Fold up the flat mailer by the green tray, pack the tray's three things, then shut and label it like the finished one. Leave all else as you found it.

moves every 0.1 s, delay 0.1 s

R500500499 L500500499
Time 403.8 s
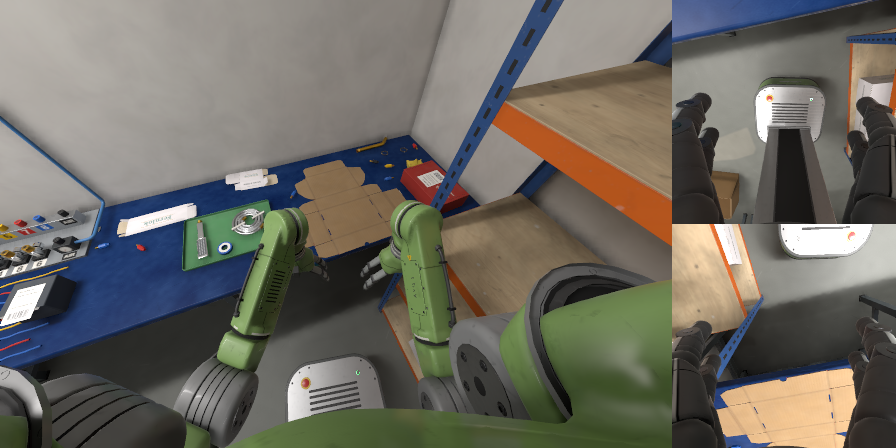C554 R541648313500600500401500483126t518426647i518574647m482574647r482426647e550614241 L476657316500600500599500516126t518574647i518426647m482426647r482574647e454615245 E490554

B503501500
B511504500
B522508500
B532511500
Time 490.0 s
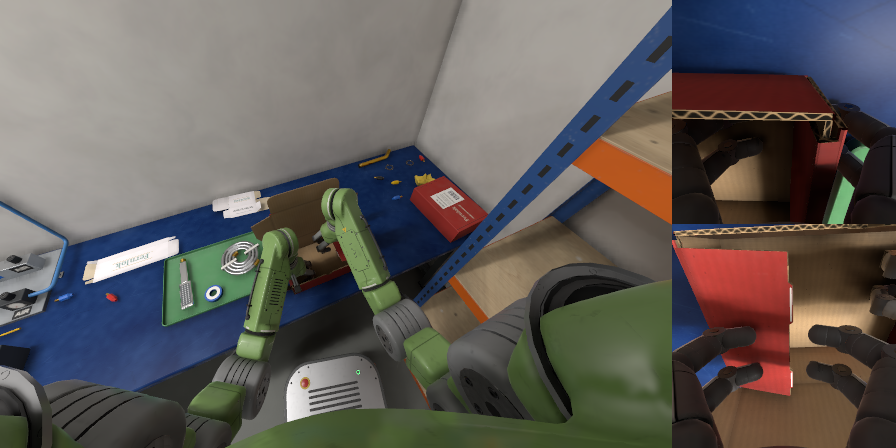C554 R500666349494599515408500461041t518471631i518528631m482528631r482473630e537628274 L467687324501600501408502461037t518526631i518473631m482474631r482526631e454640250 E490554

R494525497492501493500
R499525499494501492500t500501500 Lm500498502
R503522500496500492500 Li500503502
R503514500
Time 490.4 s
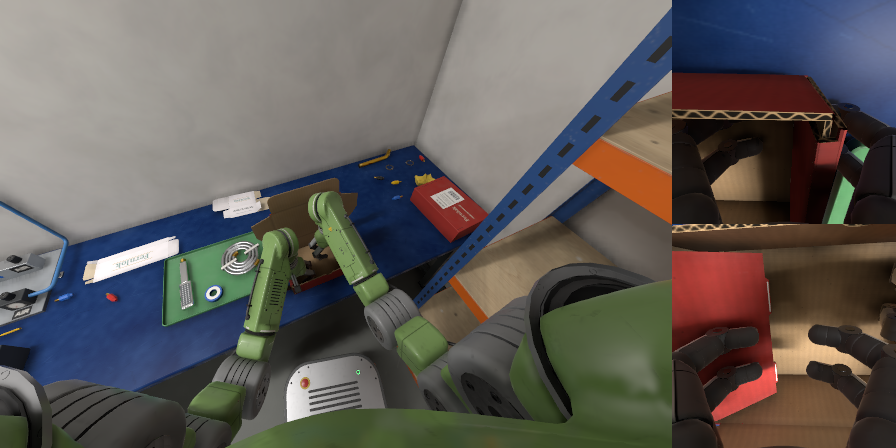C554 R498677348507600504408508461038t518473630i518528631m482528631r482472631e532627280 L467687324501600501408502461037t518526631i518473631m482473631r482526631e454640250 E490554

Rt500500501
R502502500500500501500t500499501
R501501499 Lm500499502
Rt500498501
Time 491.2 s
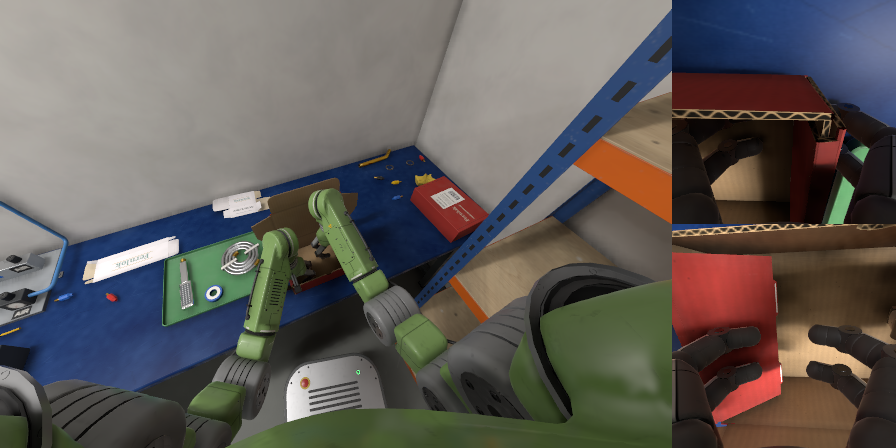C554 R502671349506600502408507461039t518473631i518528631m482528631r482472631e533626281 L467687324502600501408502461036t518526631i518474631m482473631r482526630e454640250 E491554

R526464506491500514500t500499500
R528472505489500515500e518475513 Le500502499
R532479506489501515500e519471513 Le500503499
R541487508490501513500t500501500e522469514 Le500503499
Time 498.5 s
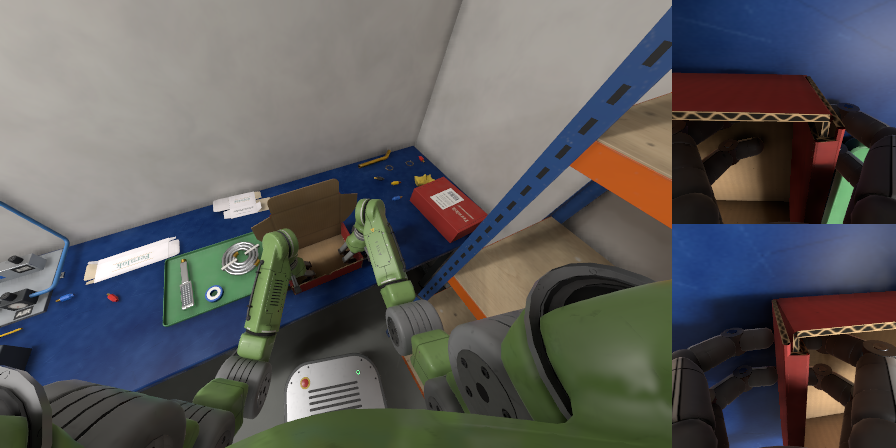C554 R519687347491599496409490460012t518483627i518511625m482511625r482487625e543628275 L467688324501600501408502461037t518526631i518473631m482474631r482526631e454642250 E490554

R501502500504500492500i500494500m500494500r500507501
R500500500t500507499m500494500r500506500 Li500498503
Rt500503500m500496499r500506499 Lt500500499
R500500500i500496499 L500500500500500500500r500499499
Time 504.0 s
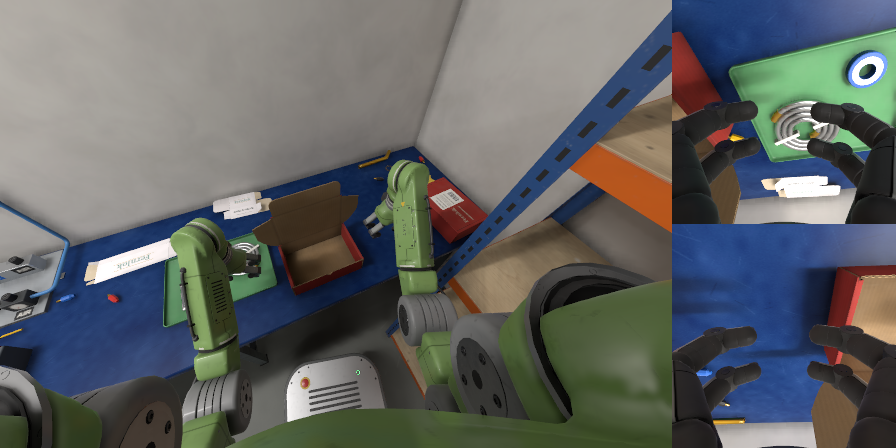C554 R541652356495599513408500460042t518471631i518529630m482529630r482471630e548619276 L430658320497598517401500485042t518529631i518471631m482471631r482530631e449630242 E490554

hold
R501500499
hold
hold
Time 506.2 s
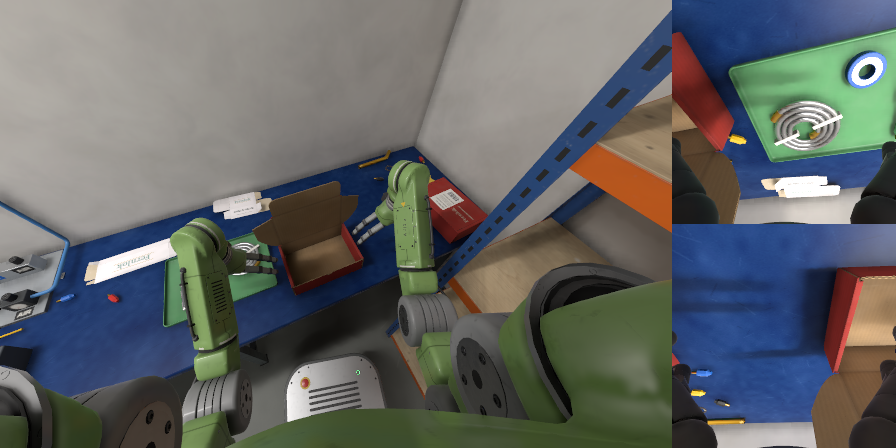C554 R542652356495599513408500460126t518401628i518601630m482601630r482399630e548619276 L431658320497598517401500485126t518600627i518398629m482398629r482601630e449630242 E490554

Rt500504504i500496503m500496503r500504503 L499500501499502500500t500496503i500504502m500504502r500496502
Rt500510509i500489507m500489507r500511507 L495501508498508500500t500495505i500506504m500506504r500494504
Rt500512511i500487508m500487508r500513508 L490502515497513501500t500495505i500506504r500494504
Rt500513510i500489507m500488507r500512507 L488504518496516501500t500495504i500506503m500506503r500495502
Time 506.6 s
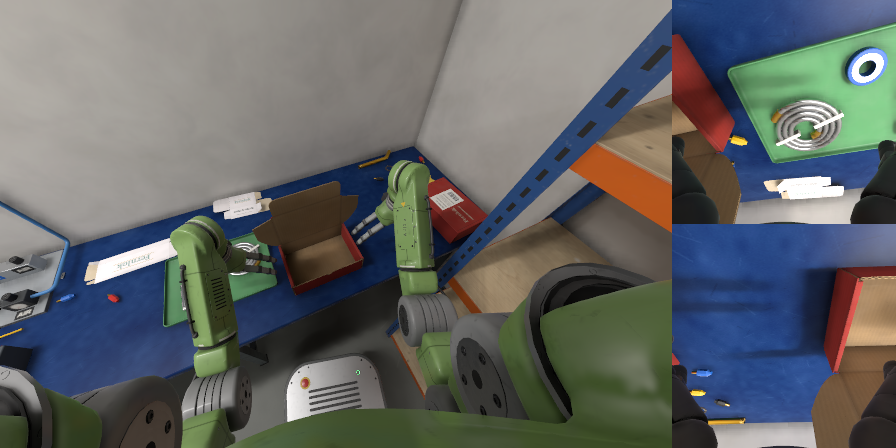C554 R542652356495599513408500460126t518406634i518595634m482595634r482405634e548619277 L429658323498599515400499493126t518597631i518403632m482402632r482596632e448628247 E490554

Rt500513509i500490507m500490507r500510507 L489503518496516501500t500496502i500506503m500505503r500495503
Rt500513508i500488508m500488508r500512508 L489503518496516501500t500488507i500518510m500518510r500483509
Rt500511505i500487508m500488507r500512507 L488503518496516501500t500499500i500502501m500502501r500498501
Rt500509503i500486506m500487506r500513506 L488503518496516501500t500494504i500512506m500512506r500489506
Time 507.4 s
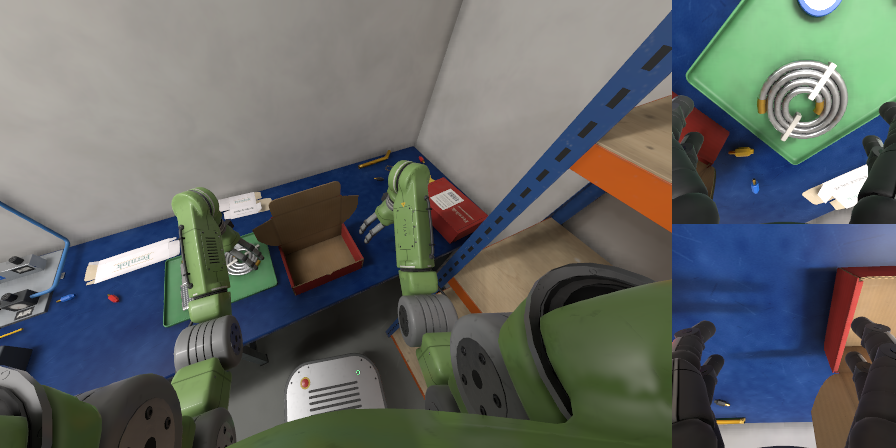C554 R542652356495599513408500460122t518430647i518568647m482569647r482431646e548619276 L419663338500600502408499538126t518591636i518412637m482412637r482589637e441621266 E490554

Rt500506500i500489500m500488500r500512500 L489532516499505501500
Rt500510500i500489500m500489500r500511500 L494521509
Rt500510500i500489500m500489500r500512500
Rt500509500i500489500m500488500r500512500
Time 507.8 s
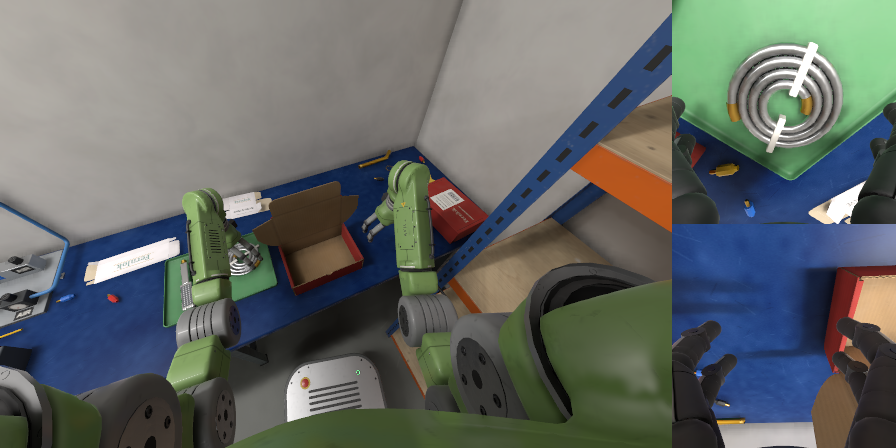C554 R542652355495599513408500460102t518437647i518555647m482555647r482444647e548619276 L415674345500600499412500548126t518592635i518409635m482408635r482592635e439622273 E490554

Rt500508500i500489500m500489500r500512500
Rt500509500i500488500m500488500r500512500
Rt500509500i500488500m500488500r500512500
Rt500510500i500488500m500488500r500512500
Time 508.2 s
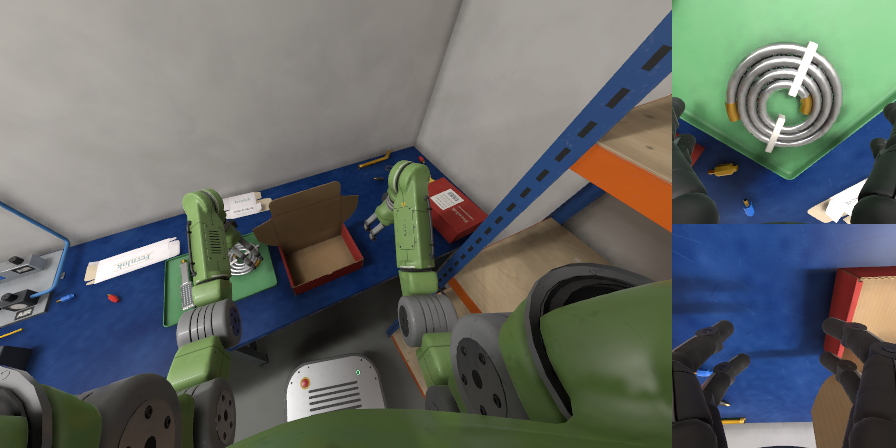C554 R542652356495599513408500460074t518450647i518539647m482540647r482460647e548619276 L415674345499600500412499547126t518592635i518409635m482408635r482592635e439623273 E490554

R500499499t500510500i500495500m500490500r500506500
Rt500510500i500495500m500495500r500505500
Rt500511500i500496500m500496500r500504500
Rt500511500
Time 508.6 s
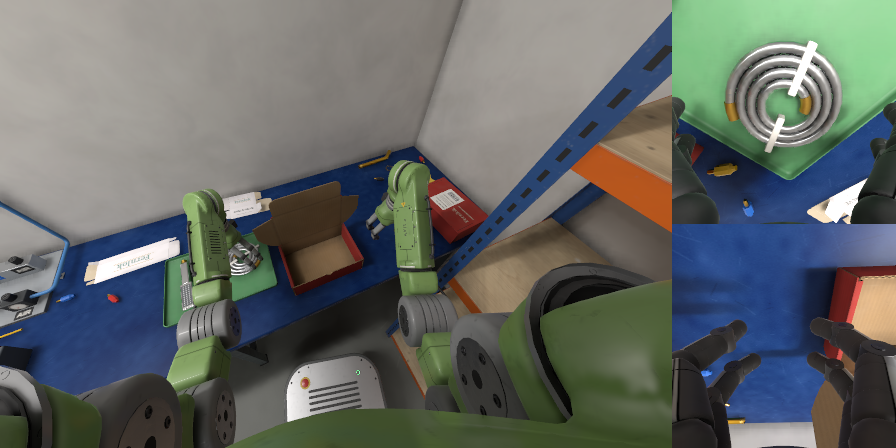C554 R542652355495599513408500460055t518461647i518532647m482530647r482468647e548619276 L415674345499600500412499547126t518592635i518409635m482408635r482592635e439623273 E490554

Rt500508499i500486497m500486497r500514497 L500500499
Rt500502500i500499500m500499500r500501500
Rt500502500 L500507499t500494504i500506504m500504503r500495504
L499522500t500489508i500511508m500510507r500489508
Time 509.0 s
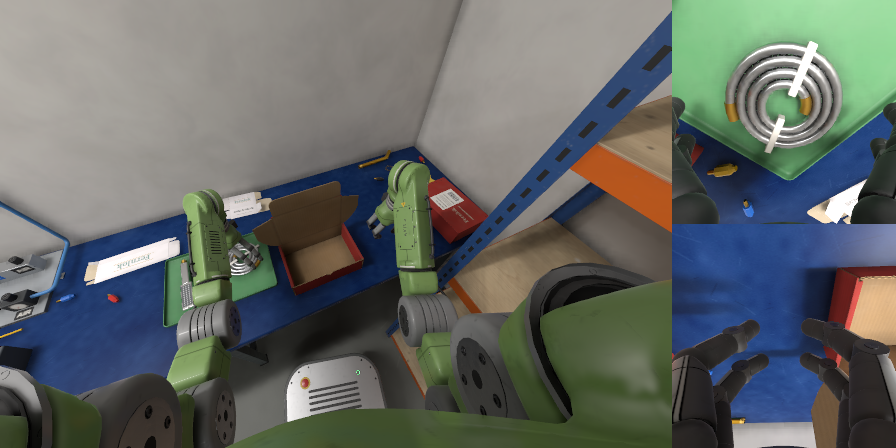C554 R542652355495599513408500460036t518471646i518522646m482522646r482478646e548619276 L415674345499600500412499547126t518592635i518409635m482408635r482592635e439623273 E490554

L499529500t500488509i500512509m500512508r500488509
Ri500501500 L500523500t500489507i500512507m500513508r500487508
L500512500501500500500t500490505i500514505m500512506r500487506
Lt500491503i500514503m500512504r500486503
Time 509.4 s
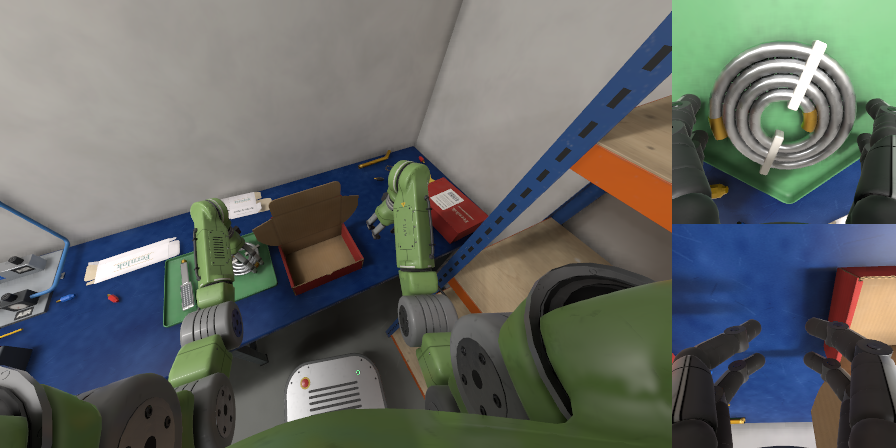C554 R542652355495599513408500460040t518472647i518528647m482527647r482472647e548619276 L415684346499600499412500547126t518578645i518422644m482420643r482579644e439626273 E490554

L500500498t500500499i500499500m500498499r500488502
Lt500499500i500505503m500508503r500493503
Lt500492502i500517506m500519506r500484506
Lt500485505i500530508m500531509r500472508
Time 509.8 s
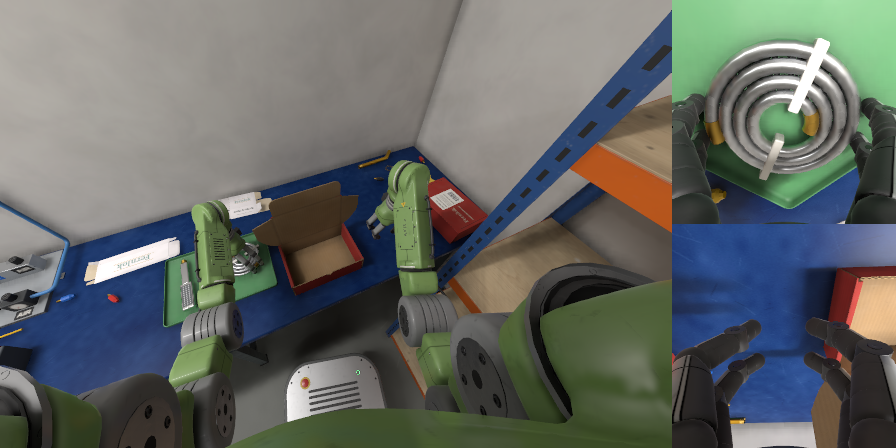C554 R542652355495599513408500460040t518472647i518528647m482527647r482472647e548619276 L414685346499600500412500547126t518576645i518423645m482421643r482574645e439627272 E490554

Li500528507m500528508r500471507
Li500526506
Li500525506
hold
Lm500526507
L500498499
L500492499
L501481494501499500500
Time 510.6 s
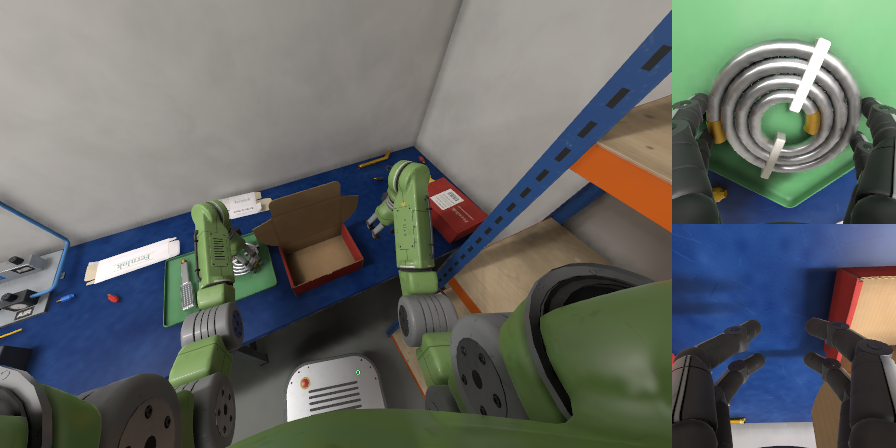C554 R542652356495599513408500460040t518472647i518528647m482527647r482472647e548619276 L415684345499600500412500547126t519576645i518426646m482424645r482574646e439626272 E490554

L505469482502496500500
L510467472503492500500
L514474468504487500500
L515482468504484500500
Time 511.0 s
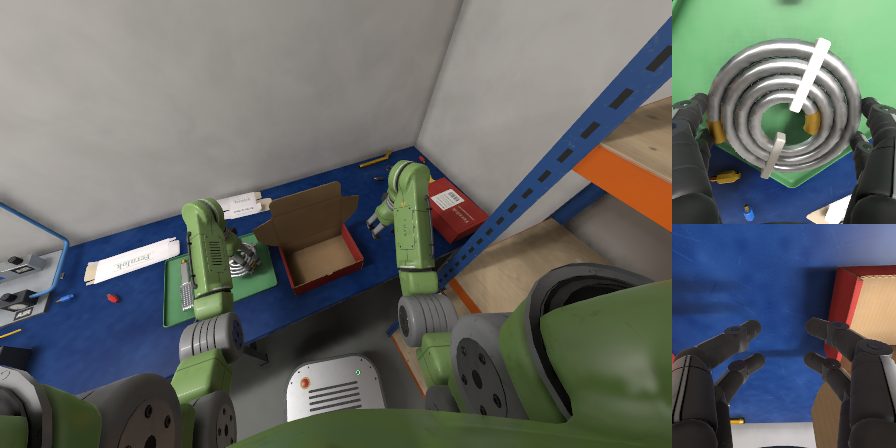C554 R542652355495599513408500460040t518472647i518528647m482527647r482472647e548619275 L417674339499600503409498541126t519576645i518426646m482424645r482574646e441626265 E491554

L515487469505484501500
L516488471505484501500
L519488473505483500500
L526487480505483500500
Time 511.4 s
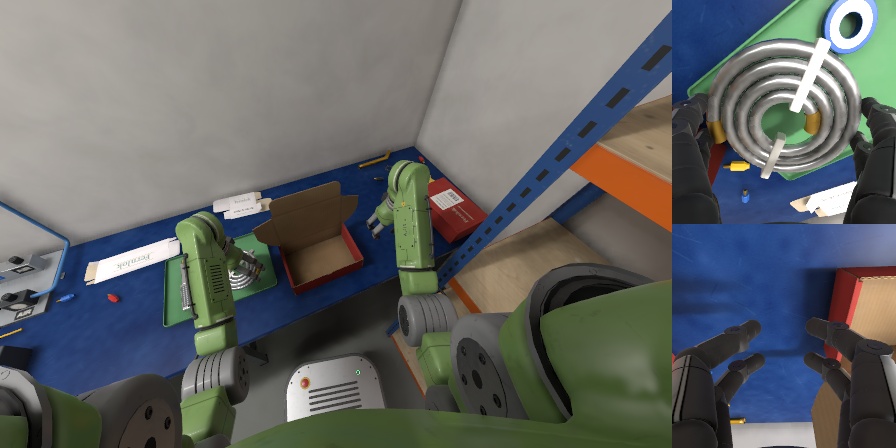C554 R542652356495599513408500460040t518472647i518528647m482527647r482472647e548619276 L423668326496599511402494518126t519576645i518426646m482424645r482574646e447630250 E490554

L536488494504485500500
L544489506504487500500
L547490513504489500500
L547493516502491499500
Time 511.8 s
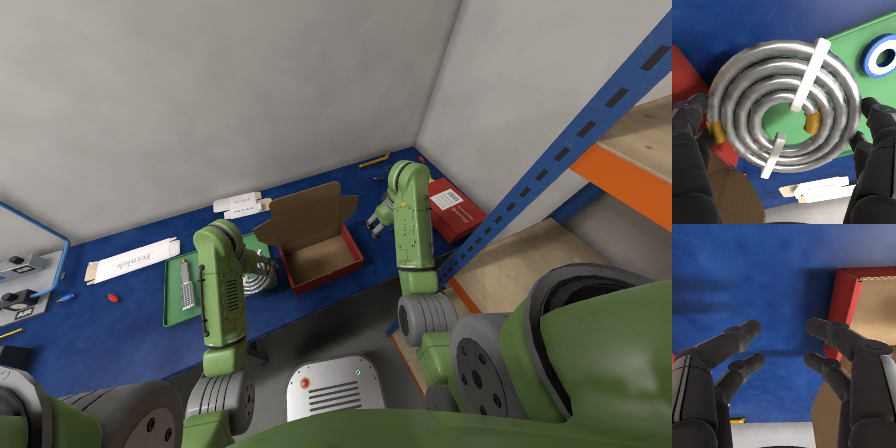C554 R542652356495599513408500460040t518472647i518528647m482527647r482472647e548619277 L437663323492598517400493495126t519576645i518426646m482424645r482574646e450632243 E490554

L547495517500495499500
L547497518499498498500
L547498519498499498500
L546499519498500498500
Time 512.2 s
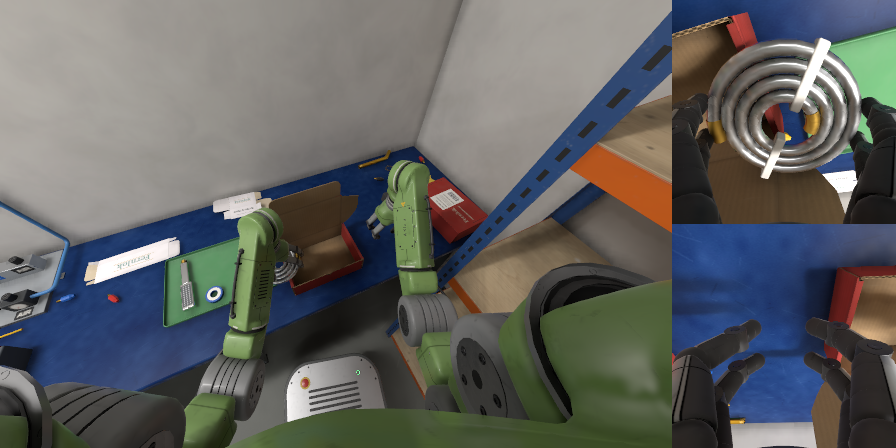C554 R542652356495599513408500460040t518472647i518528647m482527647r482472647e548619276 L461661332491598516401494485126t519576645i518426646m482424645r482574646e455630254 E490554

L546499519498501498500
L546499519498501498500t500484504i500524506m500525507r500470507
L546498519498500498500
L537498515498500498500
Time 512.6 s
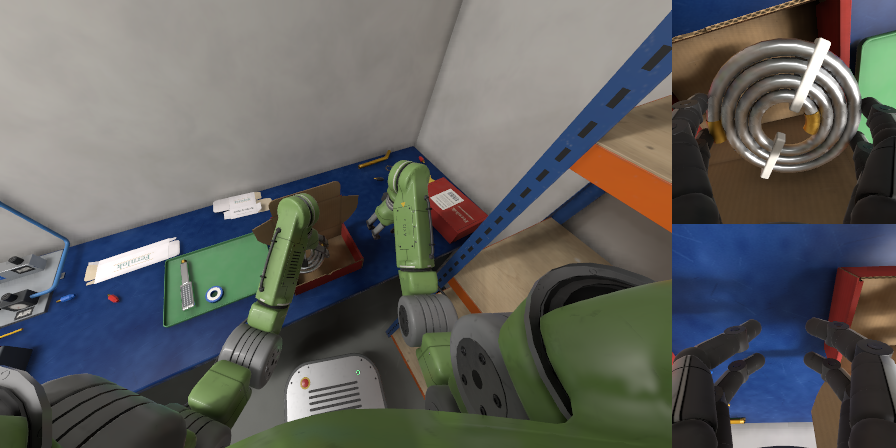C554 R542652356495599513408500460040t518472647i518528647m482527647r482472647e548619276 L478661339493599513401494485126t519575645i518426646m482424645r482574646e461628263 E490554

L518498507
hold
hold
hold
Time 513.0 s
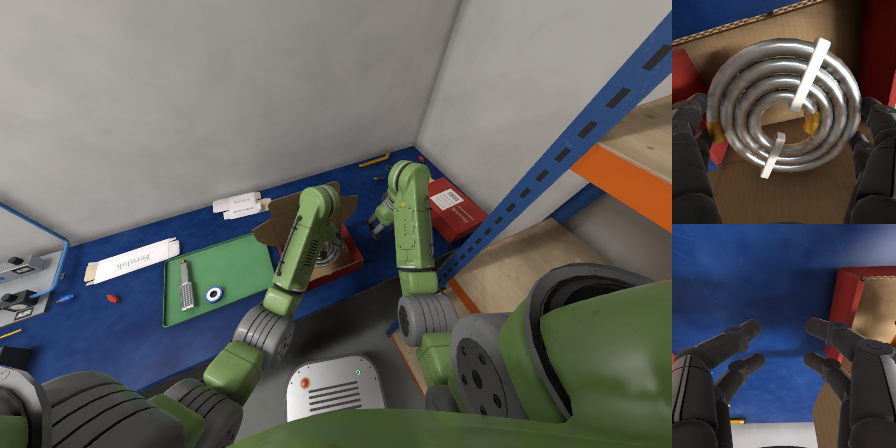C554 R541652355495599513408500460040t518472647i518528647m482527647r482472647e547619276 L488661343494599511401495485126t519575645i518425645m482423644r482574646e465626269 E490554

hold
L499519501494500497500
L499539502489500495500t499485504r500472506e496503512
L498548501492500496500e496507505
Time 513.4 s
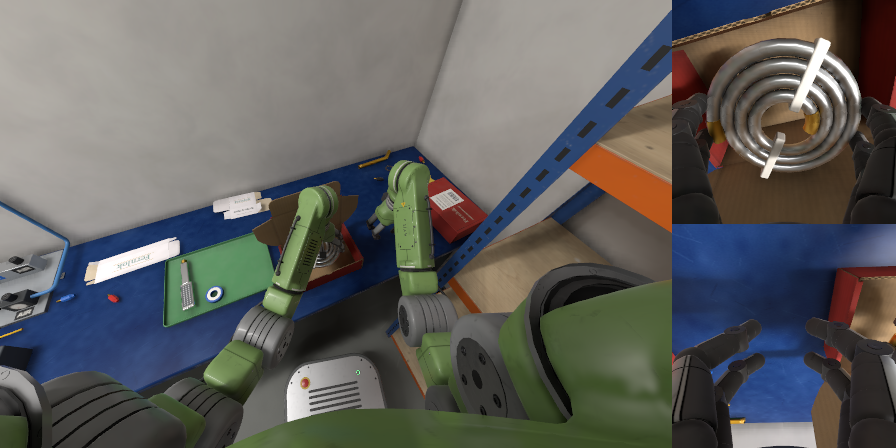C554 R542652356495599513408500460040t518472647i518528647m482527647r482472647e548619276 L488664344496600507401497486126t519575645i518425645m482423644r482574646e465627271 E491554

L498548499497500498500
L499535498
L500519498
L500508499
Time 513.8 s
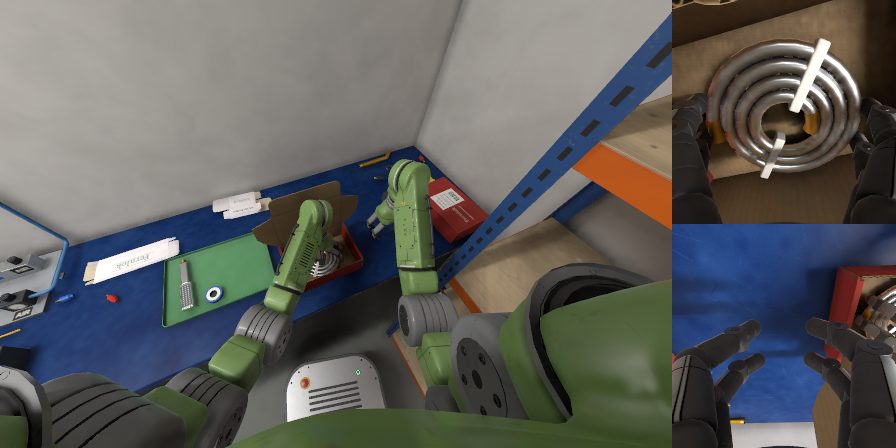C554 R542651355495599513408500460040t518472647i518528647m482527647r482472647e548619276 L488684344499600499401499486126t518575645i518425645m482423644r482574646e464630271 E490554

hold
hold
hold
Lt500492503i500512504m500512505r500486505
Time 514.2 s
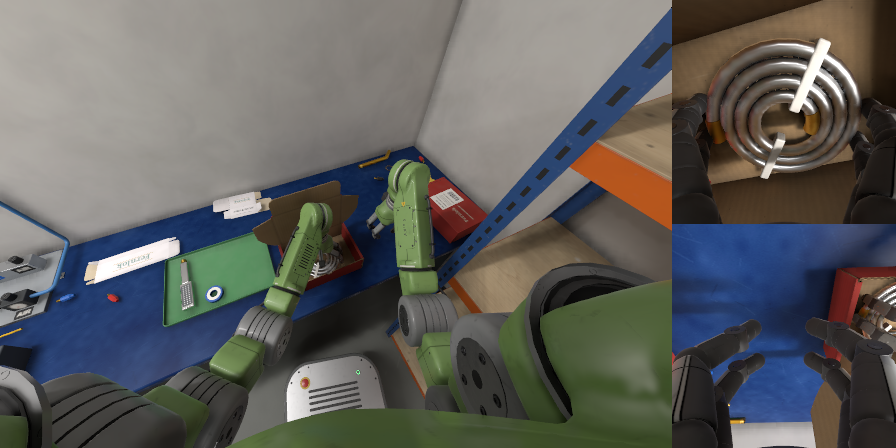C554 R541651356495599513408500460040t518472647i518528647m482527647r482472647e547619276 L488684344500600500401500486126t518575645i518425645m482423644r482574646e464630272 E490554

L499502498t500499500i500500501m500500501r500500501
Lt500501500i500499500m500499499r500501500
L499501498t500502500i500499500m500499499r500501500
L499495498t500502500i500499500m500499499r500501500
L499487498t500502499i500499499m500498498r500502499
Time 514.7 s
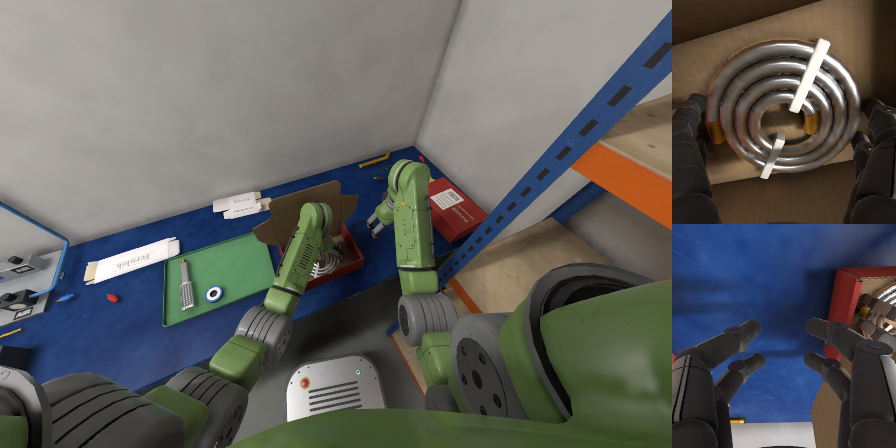C554 R541651356495599513408500460040t518472647i518528647m482527647r482472647e548619276 L488684344499600500401499486126t518578645i518422645m482420643r482577645e464630271 E490554

L500471498503500501500t500505497i500495497m500494496r500505497
L501457498506500503500t500504498i500496498m500495497
L501451498507500504500t500502499m500497499r500503498
L500453498507500503500i500500499m500501501
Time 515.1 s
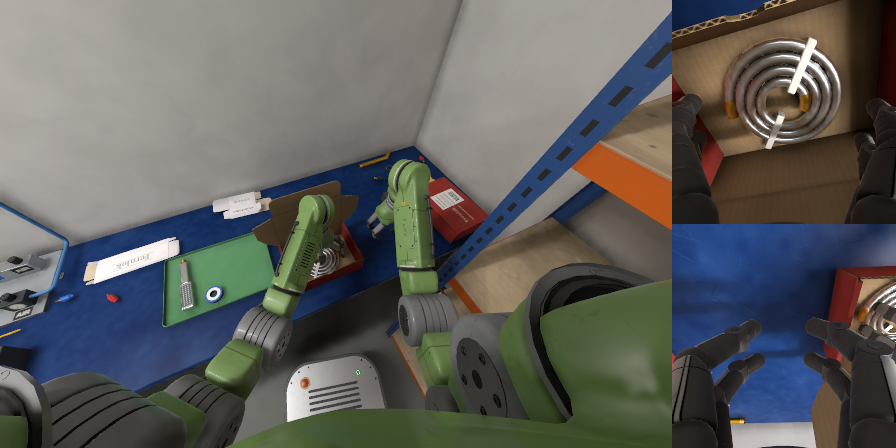C554 R542651355495599513408500460040t518472647i518528647m482527647r482472647e548619276 L488670344497600506401498486126t518582642i518418643m482416640r482581643e464628270 E490554

L500471498504500502500i500501500m500503502
Lm500504502
hold
hold
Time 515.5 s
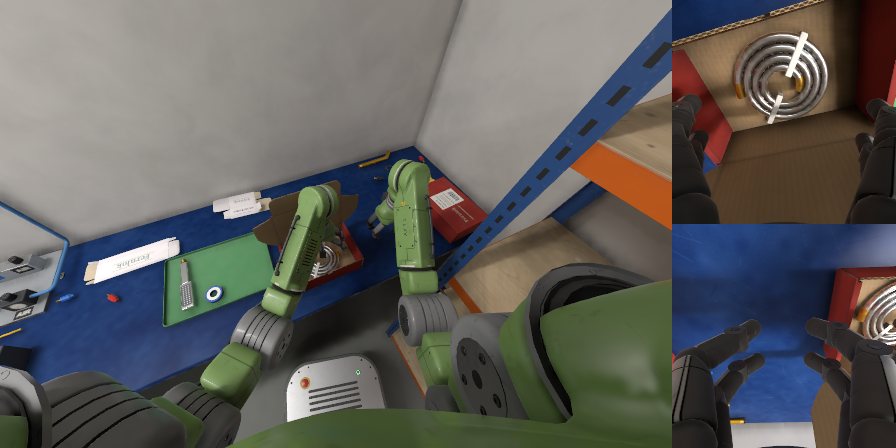C554 R541651356495599513408500460040t518472647i518528647m482527647r482472647e547619276 L488660344494599511401496485126t518581642i518419642m482418642r482581643e465625269 E490554

L479499492499499499500t500497501i500502501m500501501r500496502
L459499484497498498500t500492504i500508504m500507504r500491504
L451499480497497498500t500489504i500512504m500510504r500487503
L451499481497497499500t500491503i500511503m500511503r500489502
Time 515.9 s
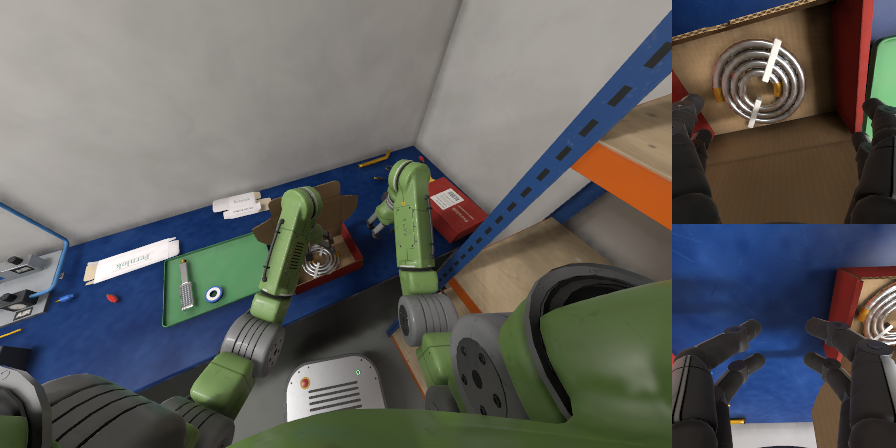C554 R541651355495599513408500460040t518472647i518528647m482527647r482472647e547619276 L477660340496600508401498484126t518576645i518423644m482422644r482576645e461626266 E490554

L451500481496497499500t500494501i500510502m500509502r500490501
L452500482496496499500t500497500i500511500m500511500r500489500
L452500482496496499500t500497500i500512500m500513500r500488500
L452499482497497499500t500494500i500511500m500512500r500488500
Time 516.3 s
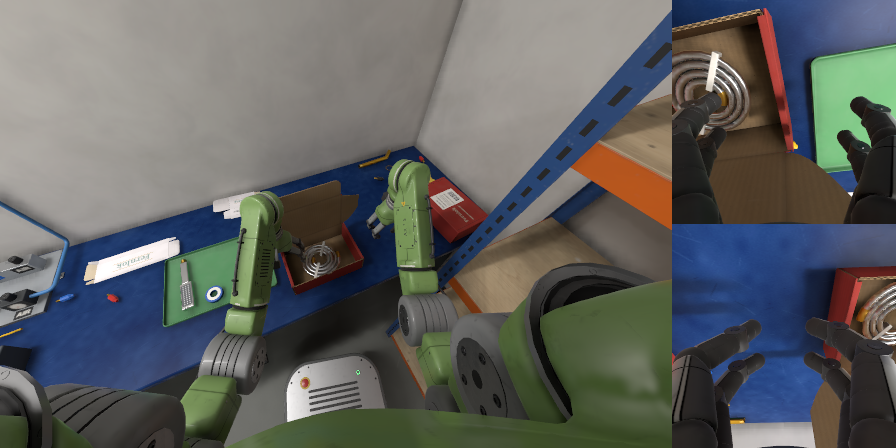C554 R542651356495599513408500460040t518472647i518528647m482527647r482472647e548619276 L453660331499600503402499478112t518568647i518439647m482438647r482559647e452625257 E490554

L452499483497497499500t500490500i500512500m500512500r500488500
L450500485498496500500t500490500i500512500m500512500r500488500
L450501488499495501500t500491500i500512500m500512500r500489500
L450501490499494501500t500491500i500505500m500505500r500495500
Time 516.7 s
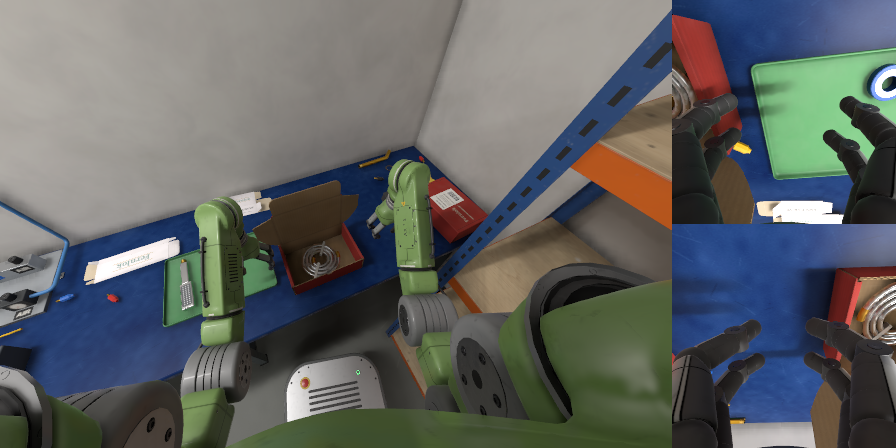C554 R542651356495599513408500460040t518472647i518528647m482527647r482472647e548619276 L435660325500600501404500473090t518557647i518452647m482451646r482547647e448623254 E490554

L450500491499494501500t500491500i500505500m500505500r500496500
L450500492500494501500t500490500i500504500m500504500
L450500491500494501500t500494500i500501500m500501500r500499500
L450500491500494501500t500498500i500508500m500509500r500491500
